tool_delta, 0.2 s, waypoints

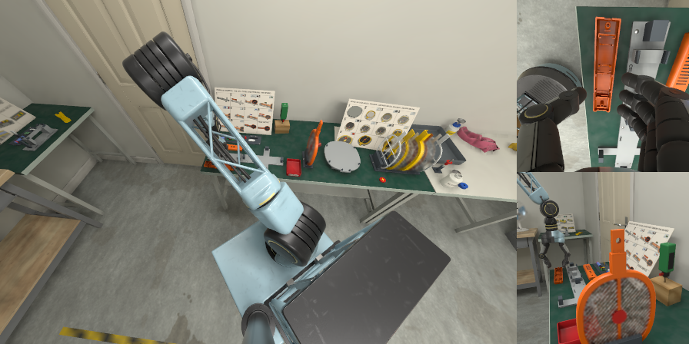R -237 829 669, 1 100 0, 15 0 99, 53, tips 0 -39 176, 30 38 178, 0 38 178, -30 37 178. Camera 912, 0 82 57, 100 0 0

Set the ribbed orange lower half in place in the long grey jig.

R504501527500501501501t500500500i500500500m500500500r500500500
